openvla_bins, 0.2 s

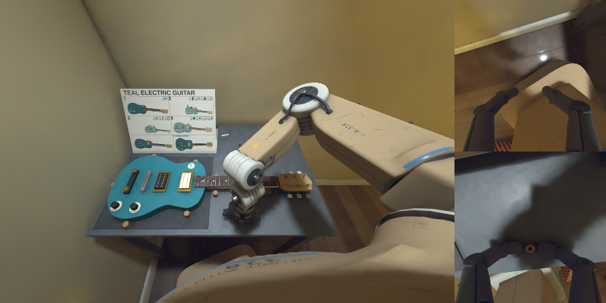R 50 253 561, 0 66 75, 98 13 -11, 24, tips 0 -21 130, 0 20 130. L -321 728 580, 0 66 75, 22 -73 64, 40, tips 0 28 146, 0 -28 147. Base. Head -20 49. Camera 1346, 0 -66 -75

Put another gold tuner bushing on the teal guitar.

128 129 128 128 128 128 31 128 132 128 128 125 129 128 128 128 128 128 128 81 128 128 128 128 128 128 128 128 128 128 128
